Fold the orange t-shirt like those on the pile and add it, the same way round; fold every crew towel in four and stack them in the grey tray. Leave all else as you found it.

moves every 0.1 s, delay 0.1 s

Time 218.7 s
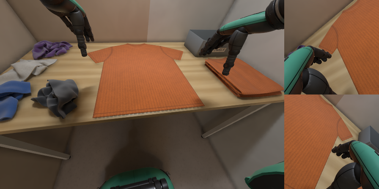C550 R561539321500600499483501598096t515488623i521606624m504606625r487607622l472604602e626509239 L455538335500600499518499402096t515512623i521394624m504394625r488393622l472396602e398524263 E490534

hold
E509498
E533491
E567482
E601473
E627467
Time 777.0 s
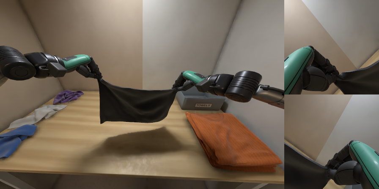C531 R540552348468581549478444580000t516541625i521554627m503547625r487547622l472549610e625541250 L453539347524581553466558426000t513455623i522448626m504451626r488453622l472451609e380555252 E500524

R504490503504500492500 L500517499499494501500
R503491502503500493500 L500514499500494501500
R502495501502500495500 L500508499
R501497500 L500503499
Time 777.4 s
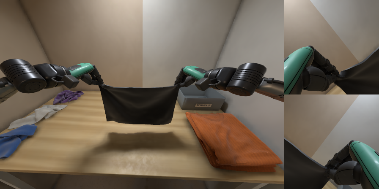C531 R542548349478582553471443577000t516541625i521554627m503547625r487547622l472549610e625540251 L453546347519582554473557423000t513455623i522448626m504451626r488453622l472451609e380557250 E500524

hold
hold
R500500500
hold
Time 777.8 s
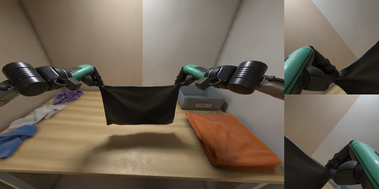C531 R542547349479582554470443576000t516541625i521554627m503547625r487547622l472549610e625540252 L453547347518582555474558423000t513455623i522448626m504451626r488453622l472451609e380557250 E500524

E500511
E500534
E500557
E500565
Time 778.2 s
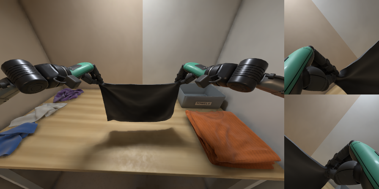C533 R542546349479582554470443576000t516541625i521554627m503547625r487547622l472549610e625539252 L453546347518582555474557423000t513455623i522448626m504451626r488453622l472451609e380556250 E500526

E500551
hold
hold
hold
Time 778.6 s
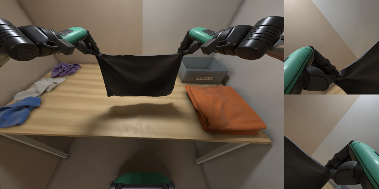C546 R542542351479582553470443576000t516541625i521554627m503547625r487547622l472549610e625534254 L453541349518582555474557422000t513455623i522448626m504451626r488453622l472451609e380551252 E500539

hold
hold
hold
hold
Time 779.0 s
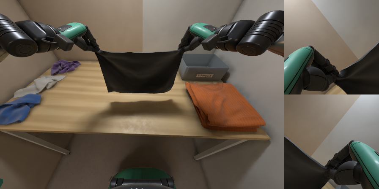C547 R542541352479582553470443576000t516541625i521554627m503547625r487547622l472549610e625534254 L453541349518582555474558423000t513455623i522448626m504451626r488453622l472451609e380551252 E500540

hold
hold
hold
hold
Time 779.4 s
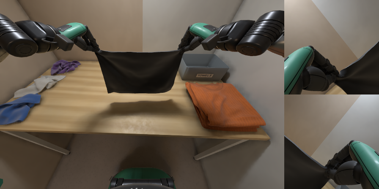C547 R542541352479582553470443576000t516541625i521554627m503547625r487547622l472549610e625534254 L453541349518582555474558423000t513455623i522448626m504451626r488453622l472451609e380551252 E500540

hold
hold
hold
hold
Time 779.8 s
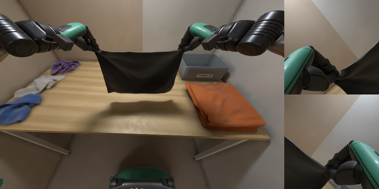C547 R542541352479582553470443576000t516541625i521554627m503547625r487547622l472549610e625534254 L453541349518582555474557422000t513455623i522448626m504451626r488453622l472451609e380551252 E500540

hold
hold
hold
hold
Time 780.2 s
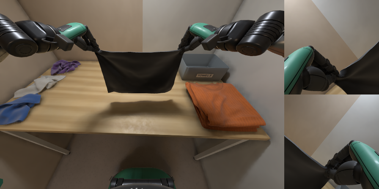C547 R542541352479582553470443576000t516541625i521554627m503547625r487547622l472549610e625534254 L453541349518582555474557422000t513455623i522448626m504451626r488453622l472451609e380551252 E500540

hold
hold
hold
hold
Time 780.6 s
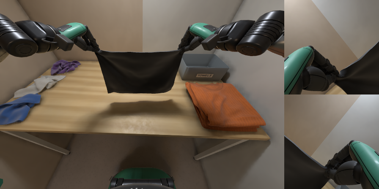C547 R542541352479582553470443576000t516541625i521554627m503547625r487547622l472549610e625534254 L453541349518582555474557422000t513455623i522448626m504451626r488453622l472451609e380551252 E500540

hold
hold
hold
R500500499 L500501500
R500502499 L500502499
